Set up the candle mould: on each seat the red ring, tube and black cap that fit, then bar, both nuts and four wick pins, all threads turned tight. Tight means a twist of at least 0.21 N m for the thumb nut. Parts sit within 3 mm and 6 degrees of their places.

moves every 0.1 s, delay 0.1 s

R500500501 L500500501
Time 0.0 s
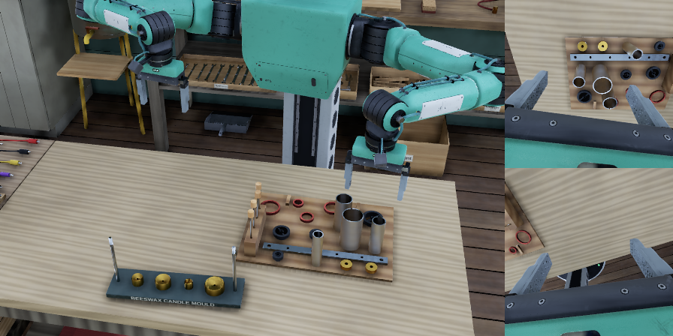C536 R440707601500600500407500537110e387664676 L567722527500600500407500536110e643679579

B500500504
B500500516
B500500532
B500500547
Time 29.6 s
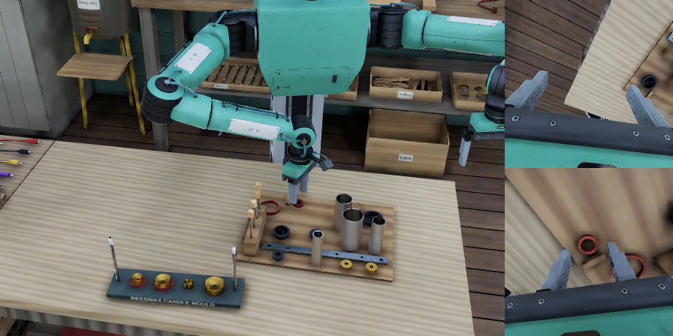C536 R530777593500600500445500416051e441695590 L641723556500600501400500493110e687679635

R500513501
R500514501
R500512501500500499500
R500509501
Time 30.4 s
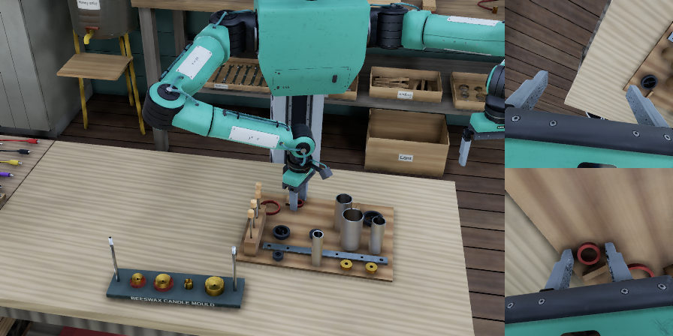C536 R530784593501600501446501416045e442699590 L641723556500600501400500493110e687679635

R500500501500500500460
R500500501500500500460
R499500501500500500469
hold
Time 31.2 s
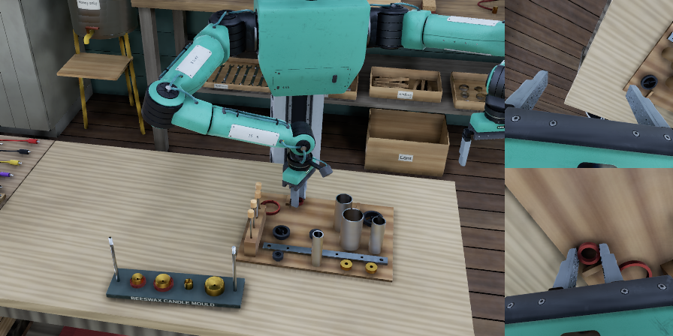C536 R530781593501600501446501416030e442698590 L641723556500600501400500493110e687679635

R493459494
R488454489
R482455482
R476459476
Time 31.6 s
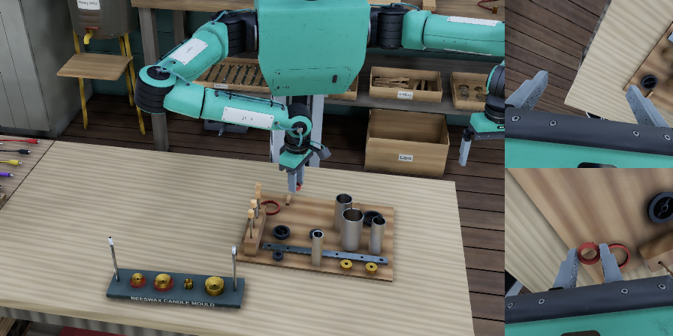C536 R527764589501600501446501416030e437688592 L641723556500600501400500493110e687679635

R472465471
R470470468
R467476465e481487514
R465481463
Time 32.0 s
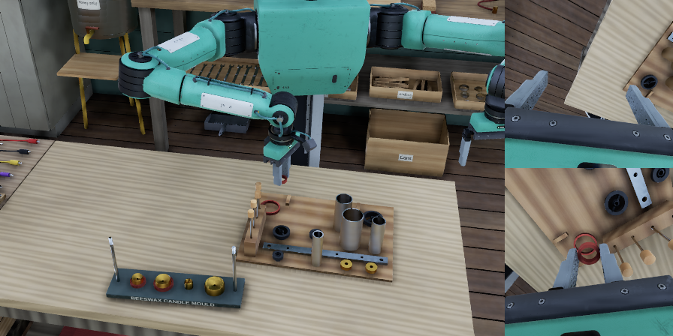C536 R515750576501600501446502416030e427681598 L641722556500600501400500493110e687679635

R464486462
R464491462
R464494461
R463497460
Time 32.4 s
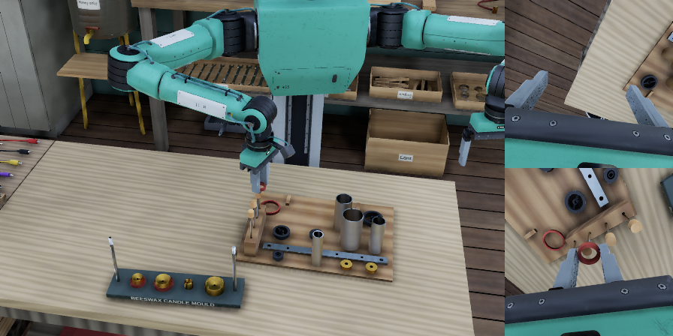C536 R500745560501600501446502416030e419679604 L641723556500600501400500493110e687679635

R463500460499501501500e495500504
R463503461
R464506461
R464510461
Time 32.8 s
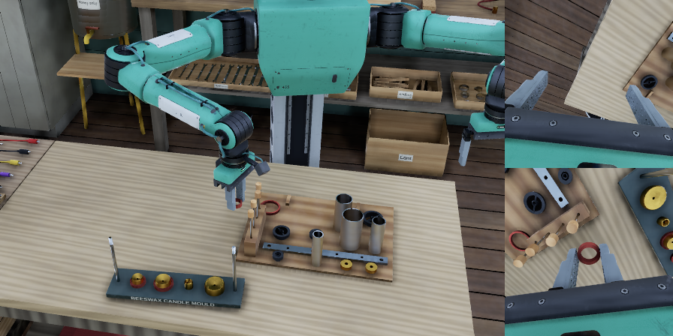C536 R485745543501600501445501416030e417680606 L641722556500600501400500493110e687679635

R464513462
R465516462e508508493
R467521464e510509492
R469525465
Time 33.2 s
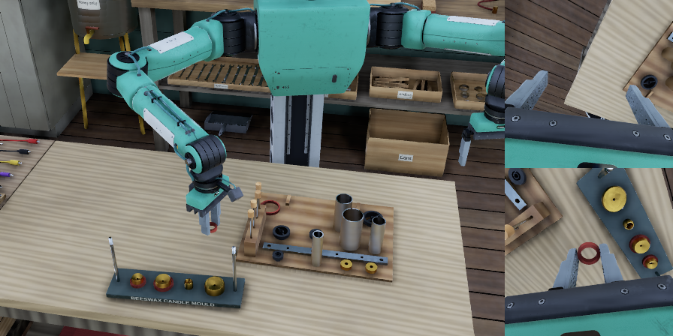C536 R470751527501600501445501416030e418684604 L641722556500600501400500493110e687679635

R472531469
R477534474
R484534482
R491532490
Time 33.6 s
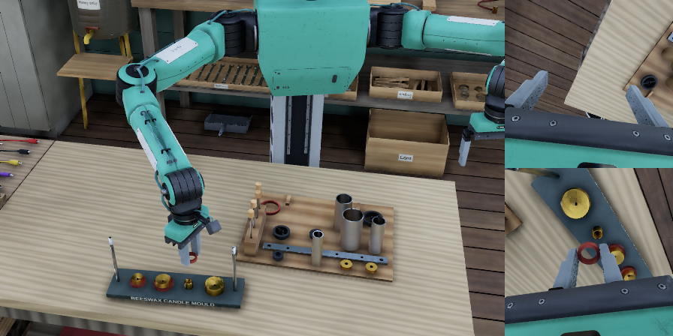C536 R459764515501600501445501416030e424690600 L641722555500600501400500493110e687679635

R497526496
R500518499e505507498
R500510500e504501498
R500504501e502501499
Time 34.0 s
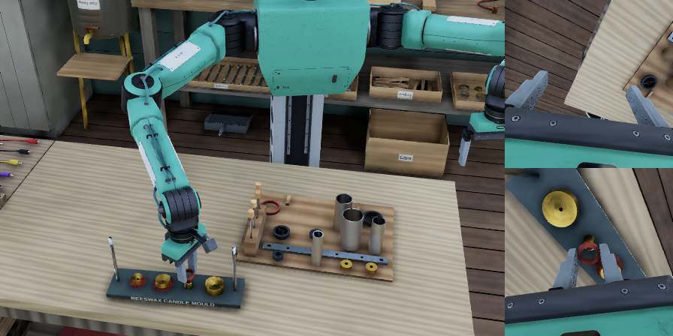C536 R457774513500600500445501416030e427696598 L641722556500600501400500493110e687679635

hold
hold
hold
hold
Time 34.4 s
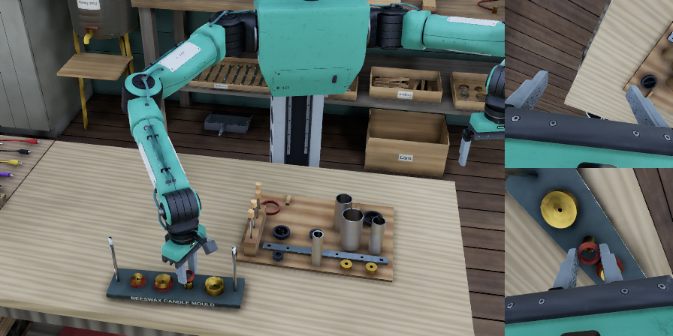C536 R457774513500600500445501416030e427696598 L641722556500600501400500493110e687679635

hold
R501500501
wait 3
R500503501
R500505500500500501500
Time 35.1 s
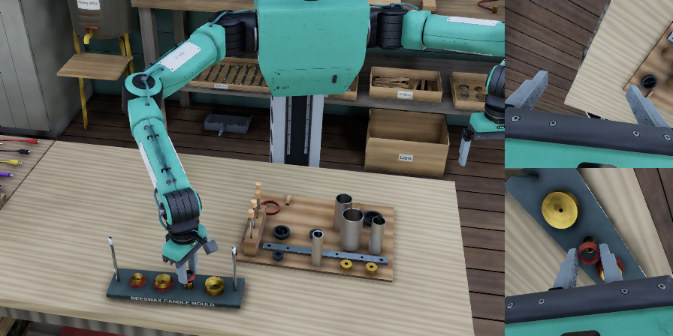C536 R458774513500600500445501416030e427696598 L641722556500600501400500493110e687679635

R500507500
R500506501
R500506501
R500506501
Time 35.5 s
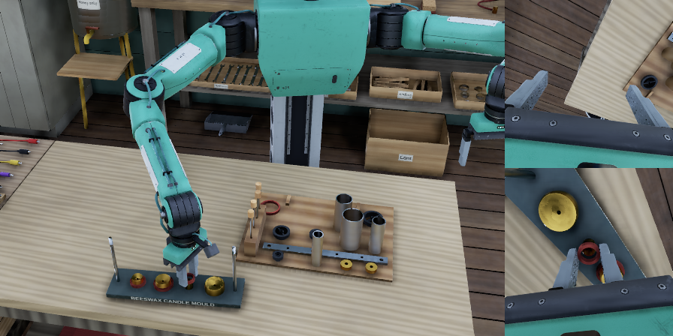C536 R458777512499600501445500416030e428698597 L641723555500600501400500493110e687679635

R500506501
R500506501
R500507501
R500509501
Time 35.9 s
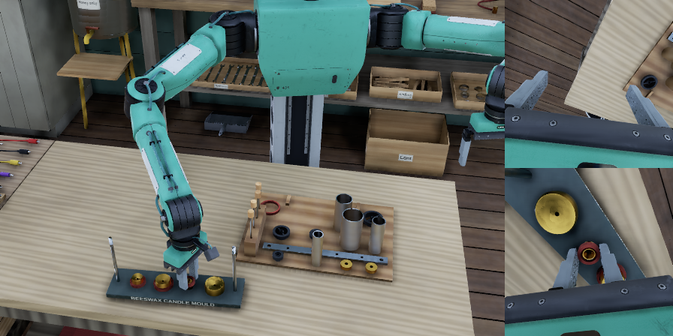C536 R458779512499600501445500416030e429699597 L641722556500600501400500493110e687679635

R500509501
R500507501
hold
hold
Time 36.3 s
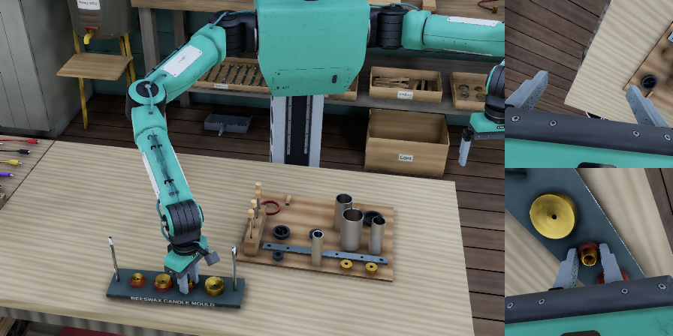C536 R458783513500600501445500416030e429701597 L641722556500600501400500493110e687679635

R500503501
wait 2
R500504501500500500540
R500504501500500500540
R499503501500500500534
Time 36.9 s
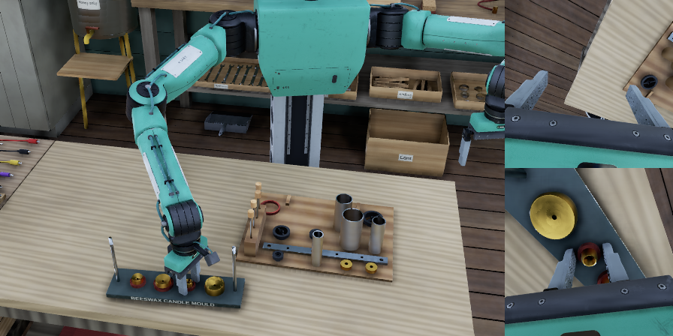C536 R458783512500600500445500416050e430701597 L641722556500600501400500493110e687679635

hold
hold
hold
R499499501
R500493502
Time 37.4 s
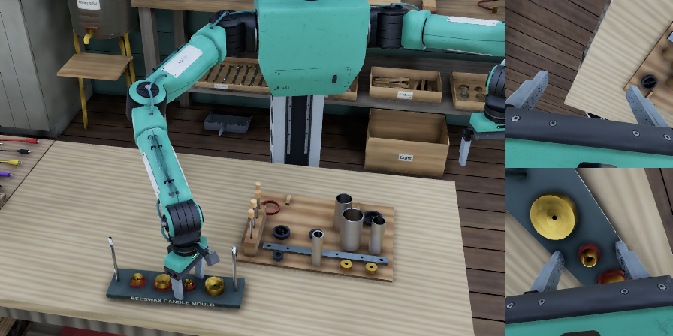C536 R458783512500600500445500416073e430701597 L641723556500600501400500493110e687679635

R503483507500498500500
R510473515499496500500e486483507
R516469525500493500500e483478509
R521467532500491500500
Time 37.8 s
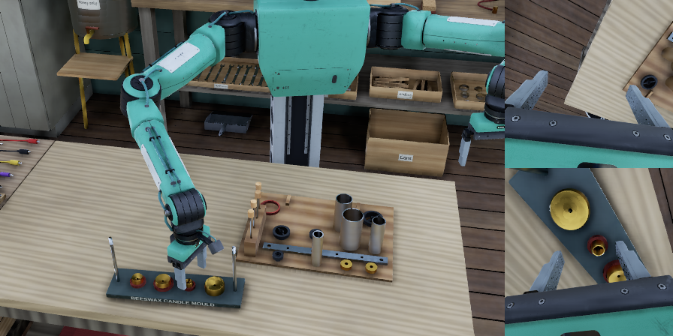C536 R461775516500600500449500414073e426698598 L641722556500600501400500493110e687679635

R524467536500490500500
R525468537500489500500
R526470539501488500500
R527472540501488499500e489484510
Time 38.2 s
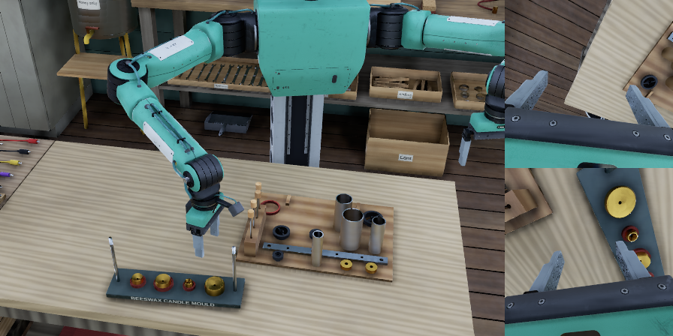C536 R470762531499600500462499407073e418689604 L641722556500600501400500493110e687679635

R527473540501488499500
R528474541501488500500
R528476542501488500500
R529479543501488499500
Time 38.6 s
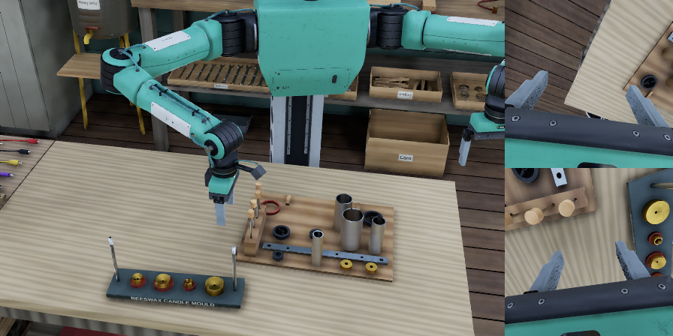C536 R482751547500600500479500402073e413683608 L641722556500600501400500493110e687679635

R529482543501487499500
R530484544500487500500e501490500
R531489545500487500500e504491497
R531495546501487500500e507494494
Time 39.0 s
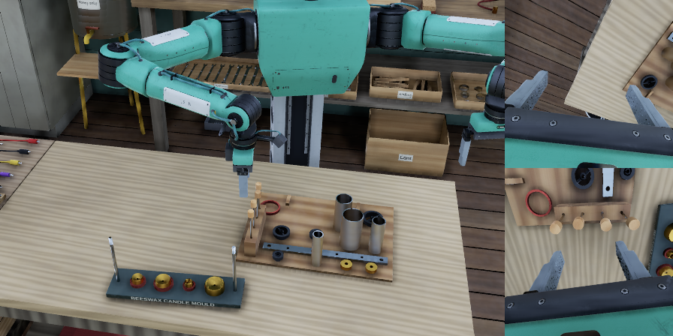C536 R494744565500600500496500400073e412680610 L641722555500600501400500493110e687679635

R530506544501487500500e510500491
R528517541500487500500e512504489
R523530535500489499500
R517541526501493499500
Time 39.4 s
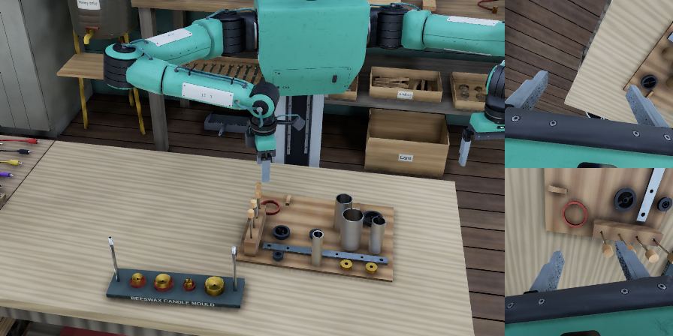C536 R506748583500600500515500401073e416679606 L641723556500600501400500493110e687679635

R510548516501496499500
R505548508
R501542503500499500500e505520495
R500535502e506515496
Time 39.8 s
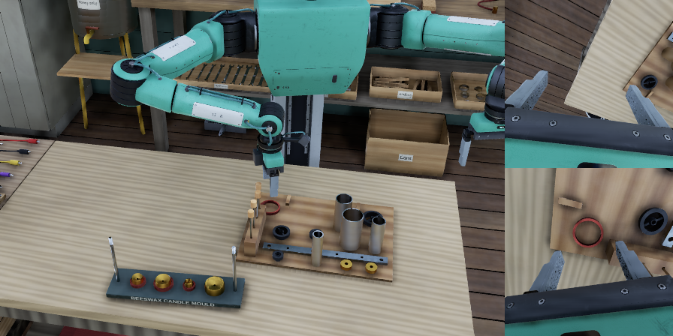C536 R510767588501600501520501402073e420689602 L641723555500600501400500493110e687679635

R500526501
R500518500
R499511500
R500505501
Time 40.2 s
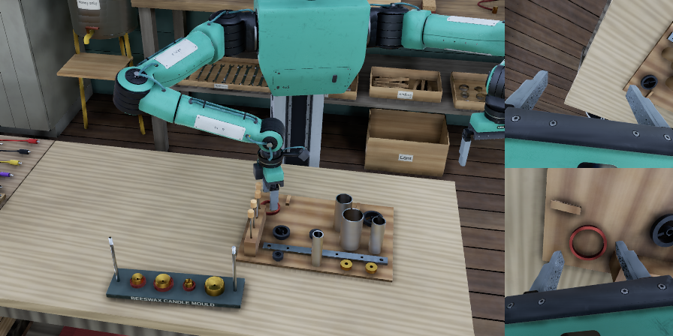C536 R510777588500600501521501402073e422694601 L641723556500600501400500493110e687679635

hold
hold
hold
R499503501
R499507502
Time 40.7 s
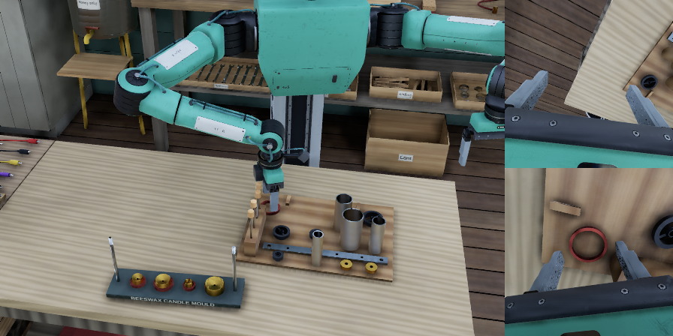C536 R510777588501600501521501402073e422695601 L641723556500600501400500493110e687679635

R499512502
R500514501
R500512501
R500509501
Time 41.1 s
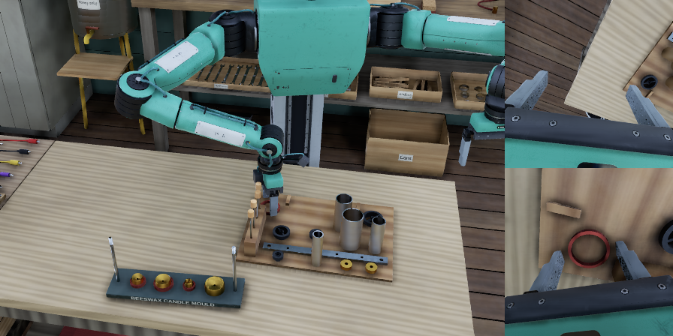C536 R510782589500600501521501402073e422697601 L641723556500600501400500493110e687679635

hold
hold
hold
R500500501500500500460
R500500501500500500460
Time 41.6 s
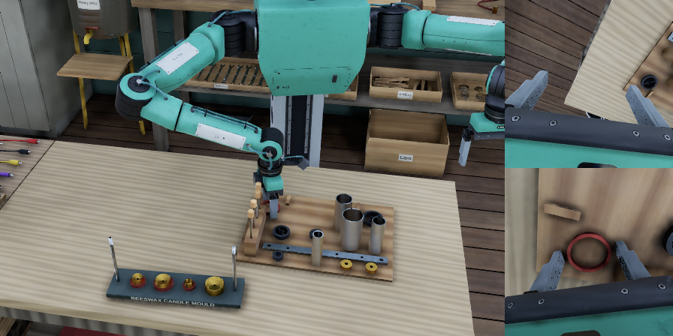C536 R510784589501600501521501402073e423699601 L641723556500600501400500493110e687679635

R500500501500500500460
R499500501500500500490
R499497500500500500490
R500491501500500500490
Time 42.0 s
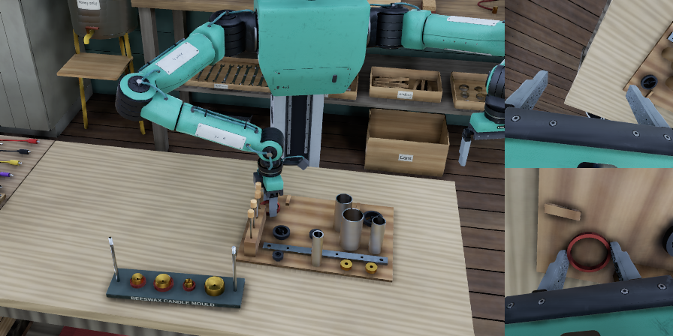C536 R510784589500600501521501402058e423699601 L641723556500600501400500493110e687679635

R500482501
R500471501e498484501
R499462501e495477502
R499454501
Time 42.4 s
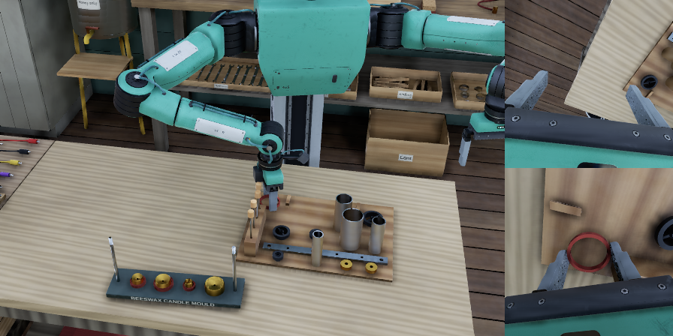C536 R510777589501600501521501402058e422695601 L641723556500600501400500493110e687679635

R500450501
R500449501
R496452493500499500500
R490458480500497500500e492480508
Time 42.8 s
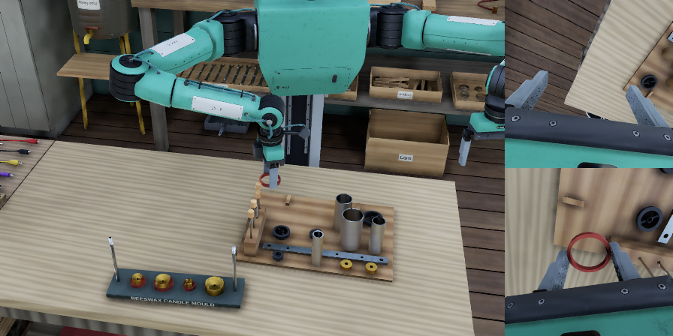C536 R510757589501600501521501402058e419685603 L641723556500600501400500493110e687679635

R484467467500495500500e493483508
R479476457500494500500
R477484453500493500500
R476489451499493501500
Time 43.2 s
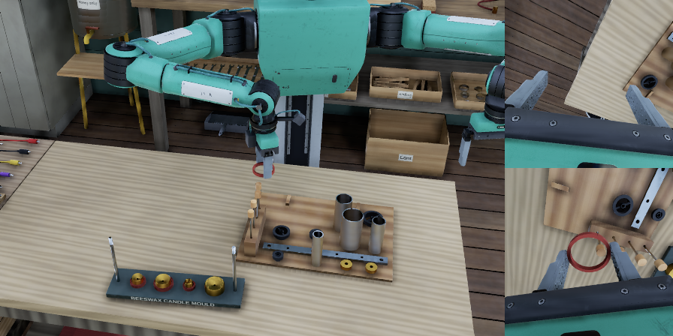C536 R504742576501600501527501404058e416678606 L641723556500600501400500493110e687679635

R477492450499493501500
R477494450499493500500e505499496
R476497450499493500500e506500495
R476499450499493500500e510500492
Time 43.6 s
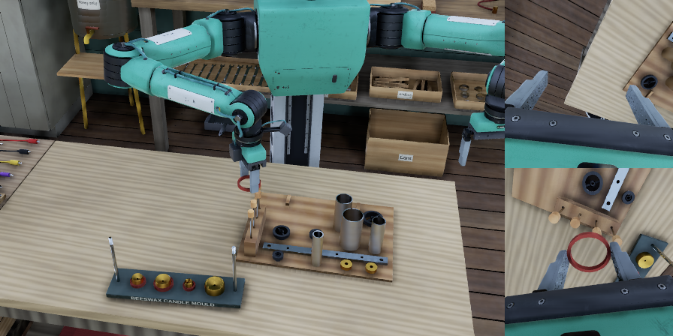C536 R494738555501600501537501407058e417678606 L641722556500600501400500493110e687679635

R476502450499492500500
R476504450499492501500
R476507450498493501500
R477511451498493501500
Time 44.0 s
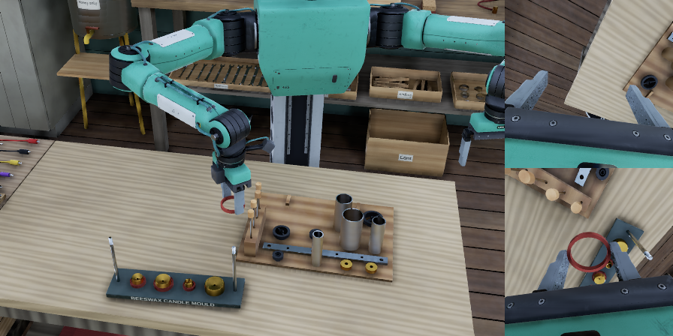C536 R484738534501600502547501412058e422679602 L641723556500600501400500493110e687679635

R479518454499493500500e523510485
R481527458499494500500e526513483
R486537470499496501500
R493544486
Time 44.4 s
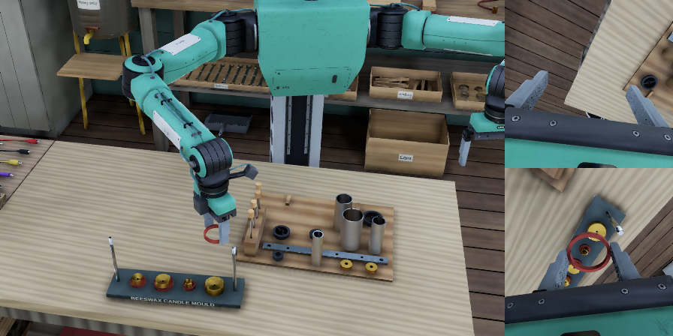C536 R475745514501600501555500416058e431684596 L641723556500600501400500493110e687679635

R499546497
R501542500499500500500
R501536501e505515498
R500529501
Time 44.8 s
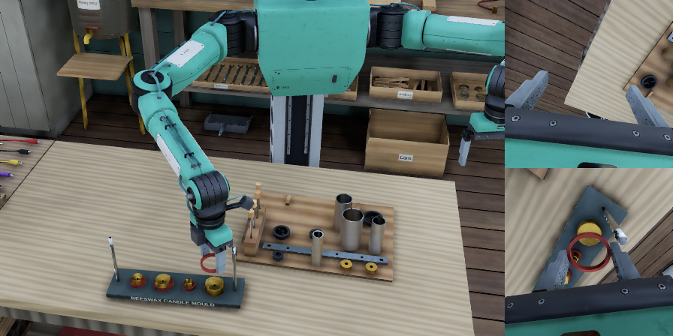C536 R473763511500600501556500417058e434693593 L641722556500600501400500493110e687679635

R500521501
R500515501
R500509501
R500504501
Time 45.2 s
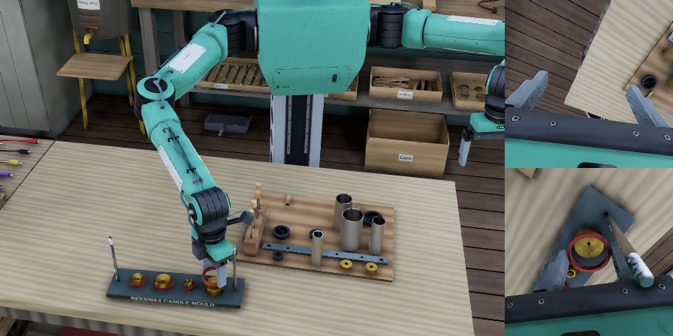C536 R474773511500600500556500417058e436697593 L641723556500600501400500493110e687679636

hold
hold
R500502501
R499505501
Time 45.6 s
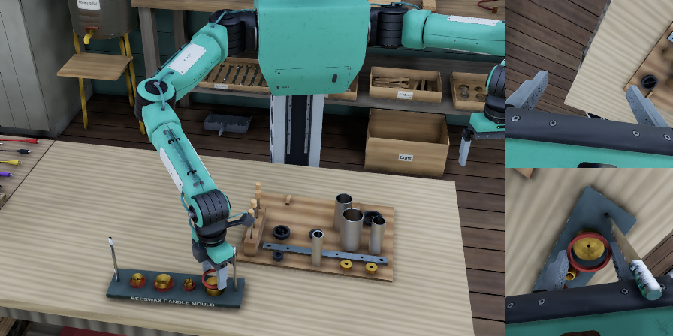C536 R474774511500600500556500417058e436698593 L641723556500600501400500493110e687679636

R499506501
R500505501
R500505501
R500506501
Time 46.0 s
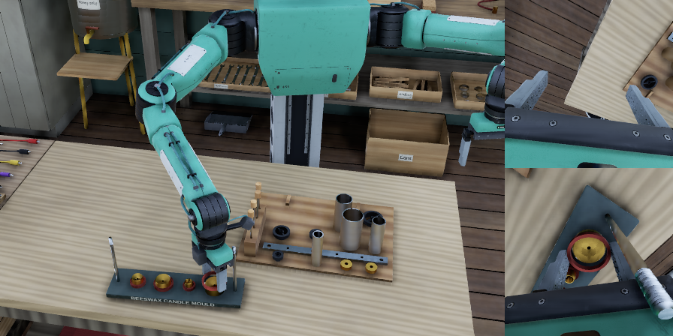C536 R473777511500600500556500417058e436699593 L641722556500600501400500493110e687679636

R500506501
R500507501
R500508501
R500509501
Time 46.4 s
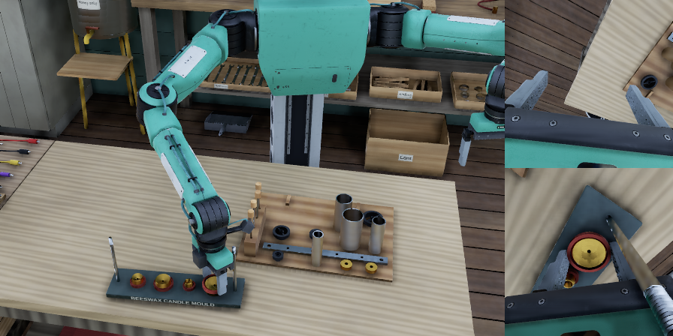C536 R473780511500600500556500417058e437700593 L641722556500600501400500493110e687679636

R500508501
R500506501
R500503501
hold
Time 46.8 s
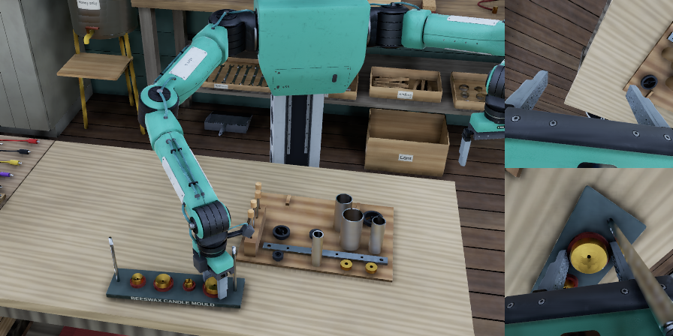C536 R473782511500600500556500417058e438702593 L641722556500600501400500493110e687679636

hold
R500501501500500500514
hold
hold
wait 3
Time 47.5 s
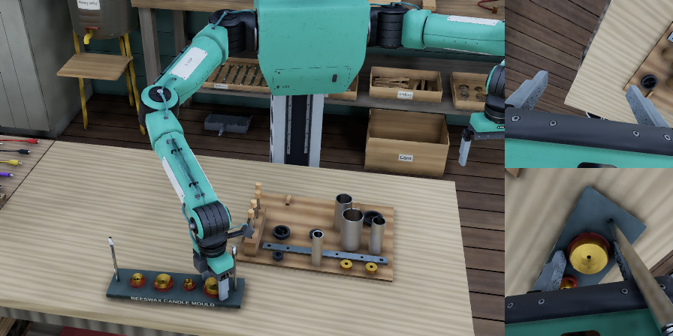C536 R474783511500600501556500417072e438703593 L641723556500600501400500493110e687679636

R499496501
R499490501
R500479501
R500467501e495481501
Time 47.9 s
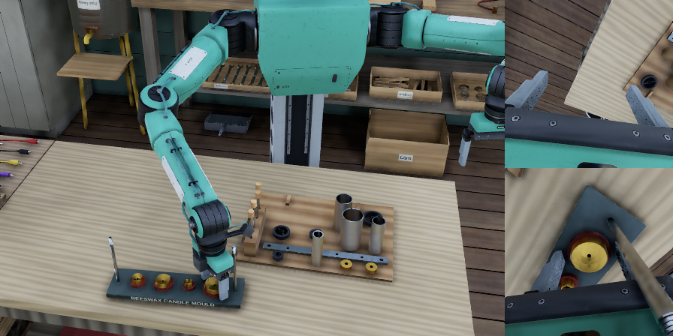C536 R473781511500600501556500417072e437702593 L641723556500600501400500493110e687679636

R500456501e495476500
R500449501e496475500
R500445501e496475502
R500445502e497475502
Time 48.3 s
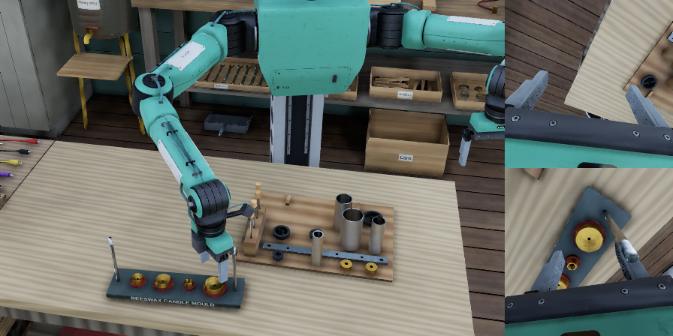C536 R474764511500600500556500417072e434693593 L641722556500600501400500493110e687679636

R509452505500499500500e500478501
R525465510500497500500e506484497
R540480515501495500500e511491495
R548491518501494500500e514494494
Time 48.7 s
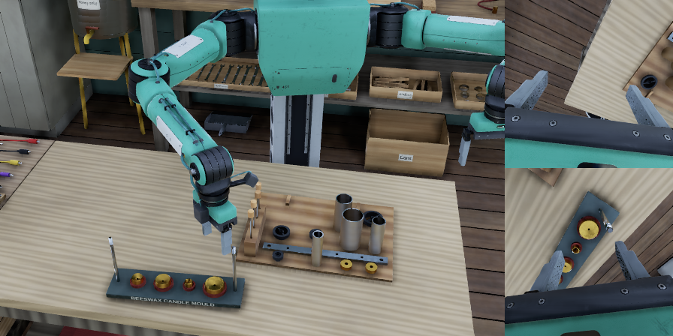C536 R478745512500600500558500418072e434684594 L641722556500600501400500493110e687679635

R550499519500494500500e516498492
R550503519500494500500e518499492
R550505518500494500500e521501491
R549507518500495500500e521502492
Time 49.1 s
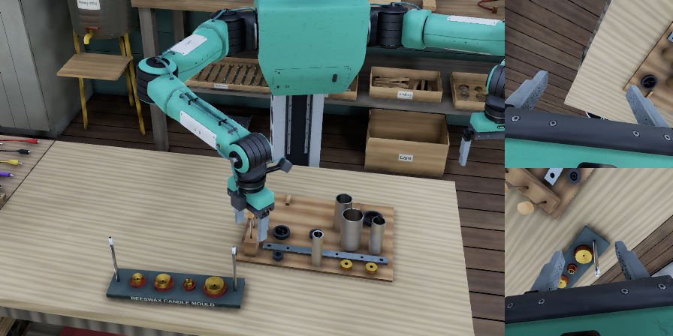C536 R498743520500600501565500424072e440682591 L641722556500600501400500493110e687679635

R549508518500495499500e523503491
R549510519500494499500e525504491
R547511518500494500500e527506491
R543511516500495500500e528506491
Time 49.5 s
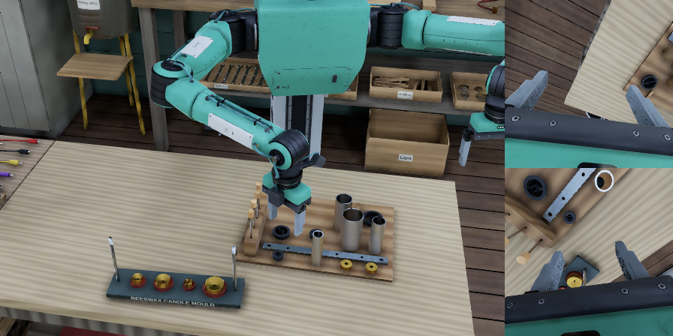C536 R519746527500600501571500429072e449683588 L641723556500600501400500493110e687679635

R537511514500496500500e525506493
R529511511500497500500e521505495
R520511508500497499500
R510510505
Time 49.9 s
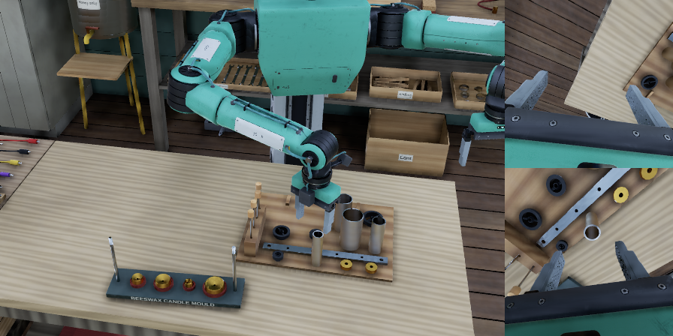C536 R535751533500600501575501434072e459685585 L641723556500600501400500493110e687679635

R503508503
hold
R500501501
hold
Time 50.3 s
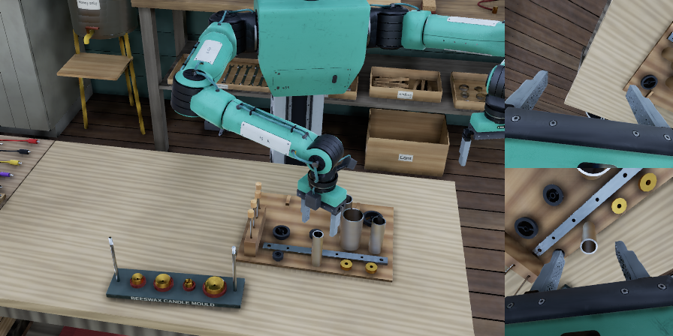C536 R538755534501600501576500435072e461687585 L641722556500600501400500493110e687679635

hold
R499502500500500501470
R498505500
R498508500
